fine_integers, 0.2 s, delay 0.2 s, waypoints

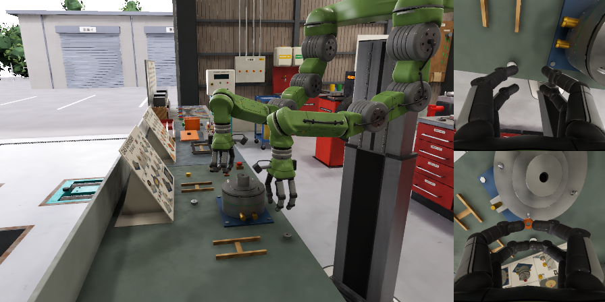R 599 -122 139, 0 0 -100, 73 68 0, 10, tips 18 -14 131, 18 12 131, -18 6 129, -18 -6 130. L 535 118 100, 0 0 -100, -23 -97 0, 37, tips 19 27 146, 18 -26 147, -18 -26 147, -18 27 146. Base. Camera 1107 794 519, -48 -83 -28, -87 50 -1
59923,-12223,13949,-12468,-28782,-37,963,1837,-1390,13083,1842,1173,13054,-1842,619,12947,-1842,-614,12967,53471,11794,10001,-31191,3706,-35,3726,1862,2697,14639,1842,-2630,14671,-1842,-2646,14651,-1842,2671,14628,0,0,0

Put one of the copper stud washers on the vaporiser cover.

59876,-12261,13518,-12469,-28782,-40,0,1837,-967,12863,1842,618,12791,-1842,253,12737,-1842,-314,12805,53393,11713,10019,-31180,3705,-34,3754,1866,2681,14636,1842,-2694,14648,-1842,-2556,14658,-1842,2682,14622,-84,-21,1
